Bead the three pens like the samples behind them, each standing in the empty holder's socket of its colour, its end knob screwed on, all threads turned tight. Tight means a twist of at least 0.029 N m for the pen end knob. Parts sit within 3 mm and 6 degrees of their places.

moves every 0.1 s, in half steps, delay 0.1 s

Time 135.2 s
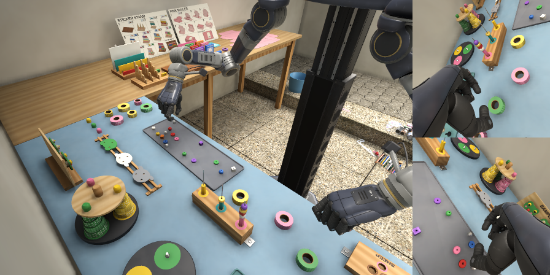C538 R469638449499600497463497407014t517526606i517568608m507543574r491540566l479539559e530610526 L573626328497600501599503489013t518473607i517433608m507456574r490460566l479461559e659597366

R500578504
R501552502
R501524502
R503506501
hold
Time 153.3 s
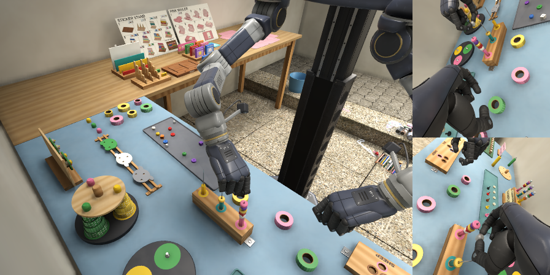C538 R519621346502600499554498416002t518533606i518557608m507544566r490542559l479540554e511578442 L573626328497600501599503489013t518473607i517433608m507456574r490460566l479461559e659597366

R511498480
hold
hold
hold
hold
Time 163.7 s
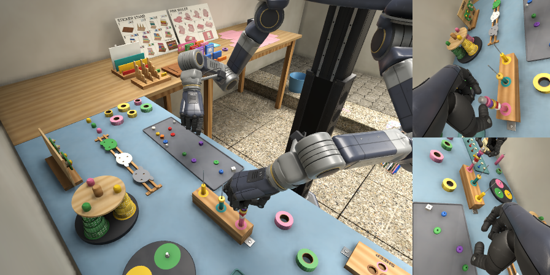C538 R493626419500600497506497400010t517529606i518566608m507543574r490540566l478539559e523615502 L522625342497600501596503471010t517471606i518435608m506456574r490460566l479461559e622588351

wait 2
Lt500499500
hold
L501500502500480500500
L503500503500446500500
L504500505500422500500e525518509
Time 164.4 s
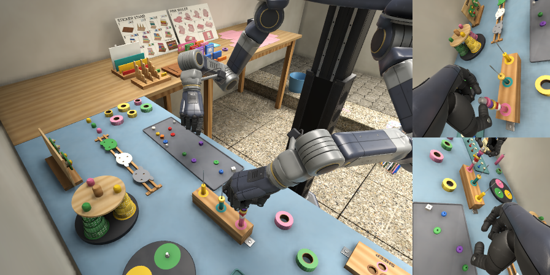C538 R493626418500600497506497400010t517529606i518566608m507543574r490540566l478539559e523615502 L523625342498600500599502490010t517470606i518435608m506456574r490460566l479461559e624590352

L504498505500412500500
L503498503500410500500
L501498502500406500500
L501498502500402500500
L502498504498400501500e428508519
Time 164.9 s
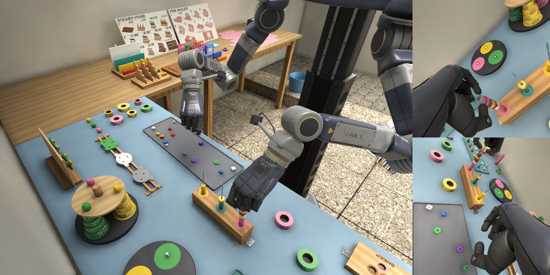C538 R493626419500600497506497400010t517529606i518566608m507543574r490540566l478539559e523615502 L523625343498600499571502570010t517470606i518435608m506456574r490460566l479461559e619596356

L503498503498398501500
L503500503499398498500e407488522
L503500503501400497500
L502498504499400498500
R503498501 L502500506499404498500e409470532
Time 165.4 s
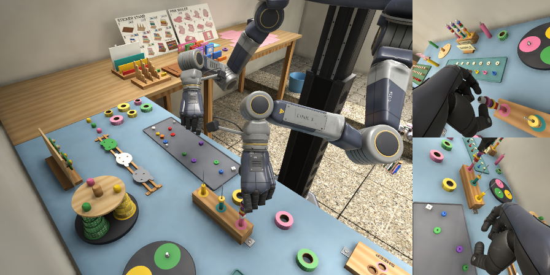C538 R493626419500600497506497400010t517529606i518566608m507543574r490540566l478539559e523615502 L524625343500600497483503598010t517470606i518435608m506456574r490460566l479461559e595594364

L500500506500424500500e434442502
L502498504500444500500e455418476
L504498500502454499500e462418477
L504498500502454499500e462430492
L503498501500442500500e456436510
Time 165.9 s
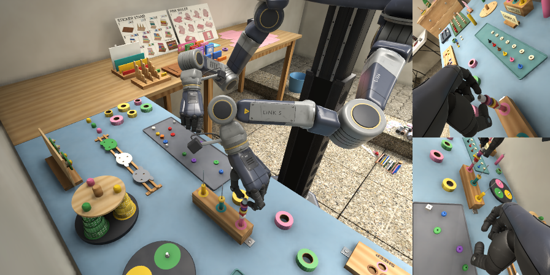C538 R493626419500600497506497400010t517529606i518566608m507543574r490540566l478539559e523615502 L524625344502600498432503573010t517470606i518435608m506456574r490460566l479461559e582575361

L501498502501426502500e444442528
L501496502501432502500e449456534
L502496504500464500500
hold
hold
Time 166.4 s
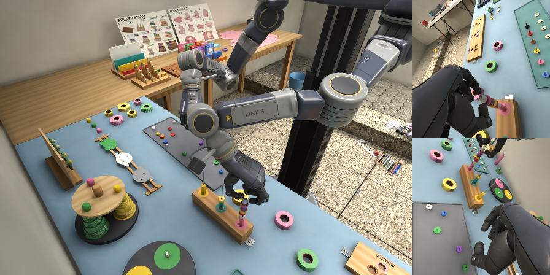C538 R492626419500600497506497400010t517529606i518566608m507543574r490540566l478539559e523615502 L523625344503600498407503537010t517470606i518435608m506456574r490460566l479461559e572566367

L504500500
Lt500496500i500505500
L502500499
L501500497t500496500i500505500
Li501505500
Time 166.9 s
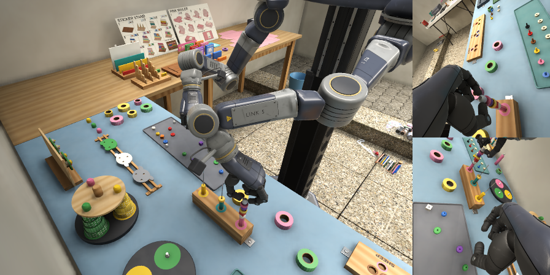C538 R493626419500600497506497400010t517529606i518566608m507543574r490540566l478539559e523615502 L523625344503600499407503537004t518467606i518440608m506456574r490460566l479461559e572566367

Lt500498500i501505500
Lt500502500i500501500
L504498500501516502500t500500498i500502498m500500499r500500499
L504500500501548502500t501497497i501503497m500500497r500500497l501500497
L506500500500574500500e549500451
